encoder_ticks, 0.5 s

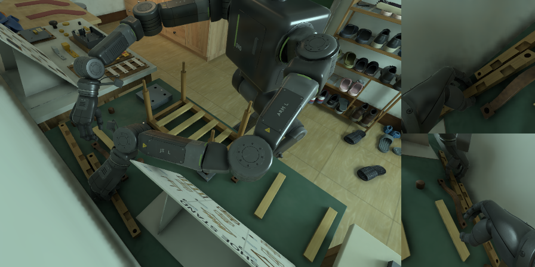R joints 84 16 -96 54 102 -43 -25, 638 -32 61, 0 0 -100, 57 82 0, 35, tips 15 21 125, 24 72 126, 6 72 126, -10 40 66, -21 39 59. L joints 67 29 -75 74 33 -67 67, 636 188 18, 1 0 -100, -96 -27 -1, 22, tips 15 -27 125, 24 -64 126, 6 -64 125, -10 -41 67, -21 -39 59. Torso joints 261. Base. Camera 533 550 635, -32 -58 -75, -91 41 7
3005,2230,960,2657,3212,1558,1764,35,15,21,125,24,72,126,6,72,126,-10,40,66,-21,39,59,2807,2379,1198,2893,2421,1282,2813,22,15,-27,125,24,-64,126,6,-64,125,-10,-41,67,-21,-39,59,261,0,0,2048

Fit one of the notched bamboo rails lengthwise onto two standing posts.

3005,2230,959,2657,3212,1558,1765,35,15,21,125,24,72,125,6,72,125,-10,40,66,-22,39,59,2807,2379,1198,2894,2421,1282,2813,4,17,-48,119,23,-57,123,6,-57,122,-10,-40,61,-21,-39,56,261,0,0,2048
